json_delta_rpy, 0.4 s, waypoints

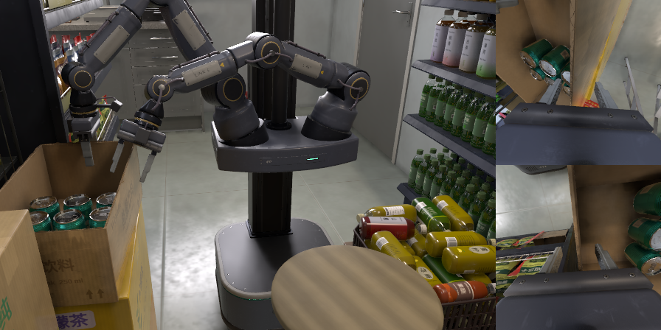R 203 -588 335, 0 0 -100, 100 -4 0, 64. L 346 -476 343, 42 -40 -81, 4 91 -42, 64. Camera 1324 -333 793, -90 15 -41, 16 99 0

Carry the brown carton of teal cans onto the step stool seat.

{"right": {"position": {"x": 0.0, "y": 0.0, "z": -10.0}, "rotation": {"roll": -0.1, "pitch": 0.1, "yaw": 0.8}, "grip": 0.38}, "left": {"position": {"x": 0.0, "y": 0.0, "z": -10.0}, "rotation": {"roll": 0.0, "pitch": 0.5, "yaw": -0.2}, "grip": 0.39}}
